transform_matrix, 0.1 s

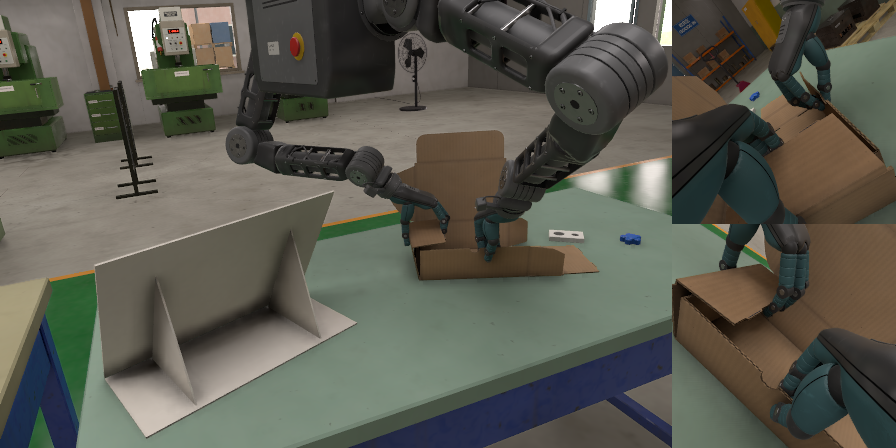R 253 -212 57, 0 0 -100, 38 92 0, 0, tips 16 40 123, 20 52 125, 5 50 123, -12 48 122. L 203 -75 75, 15 -11 -98, -81 56 -19, 63, tips 16 2 125, 21 -78 125, 4 -74 124, -12 -81 122. Base. Camera -525 -903 521, 47 81 -35, 85 -52 -7
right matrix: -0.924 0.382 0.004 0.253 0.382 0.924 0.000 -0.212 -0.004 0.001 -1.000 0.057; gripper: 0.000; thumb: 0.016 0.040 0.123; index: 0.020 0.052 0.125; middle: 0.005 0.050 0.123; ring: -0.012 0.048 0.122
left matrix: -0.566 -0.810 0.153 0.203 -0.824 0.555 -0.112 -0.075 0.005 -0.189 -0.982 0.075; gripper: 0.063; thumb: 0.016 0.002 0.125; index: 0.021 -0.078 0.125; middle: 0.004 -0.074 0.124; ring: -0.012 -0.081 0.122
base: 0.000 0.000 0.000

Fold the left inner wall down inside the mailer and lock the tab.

right matrix: -0.924 0.382 0.002 0.253 0.382 0.924 -0.010 -0.215 -0.006 -0.008 -1.000 0.049; thumb: 0.019 0.069 0.107; index: 0.019 0.031 0.115; middle: 0.005 0.044 0.120; ring: -0.012 0.049 0.122
left matrix: -0.568 -0.774 0.280 0.205 -0.823 0.531 -0.201 -0.075 0.007 -0.345 -0.939 0.085; gripper: 0.070; thumb: 0.016 0.005 0.125; index: 0.021 -0.086 0.125; middle: 0.004 -0.082 0.124; ring: -0.012 -0.088 0.122
